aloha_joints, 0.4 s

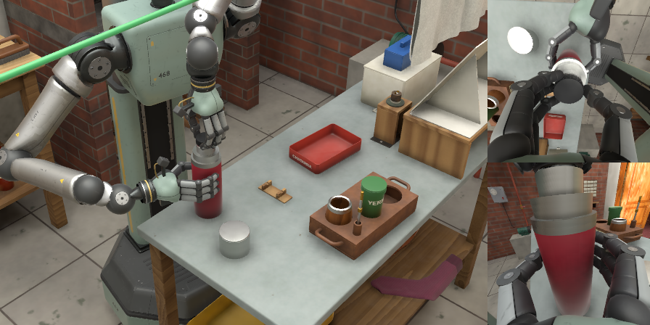R joints -6 50 -6 121 -46 33 131, 414 -101 126, 16 99 0, 99 -16 -1, 70, tips 0 -46 145, 23 42 146, 0 42 146, -23 42 147. L joints 152 -8 -124 102 -30 50 -140, 414 -98 241, 0 -1 -100, -98 -18 0, 41, tips 0 30 145, 23 -17 146, 0 -29 147, -23 -18 147. Torso joints 625. Base. Camera 1588 -788 1171, -66 45 -60, 57 82 0
[2.648, -0.133, -2.165, 1.785, -0.530, 0.875, -2.442, 0.33, 0.000, 0.030, 0.145, 0.023, -0.017, 0.146, 0.000, -0.029, 0.147, -0.023, -0.018, 0.147, -0.097, 0.869, -0.113, 2.111, -0.800, 0.568, 2.280, 0.56, 0.000, -0.046, 0.145, 0.023, 0.042, 0.146, 0.000, 0.042, 0.146, -0.023, 0.042, 0.147, 0.625, 0.000, 0.000, 0.000]

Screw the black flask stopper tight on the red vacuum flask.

[2.637, -0.127, -2.156, 1.784, -0.545, 0.873, -2.388, 0.35, 0.000, 0.031, 0.145, 0.023, -0.018, 0.146, 0.000, -0.031, 0.147, -0.023, -0.020, 0.147, -0.096, 0.869, -0.115, 2.111, -0.799, 0.569, 2.275, 0.44, 0.000, -0.017, 0.140, 0.023, 0.026, 0.144, 0.000, 0.026, 0.144, -0.023, 0.024, 0.145, 0.625, 0.000, 0.000, 0.000]
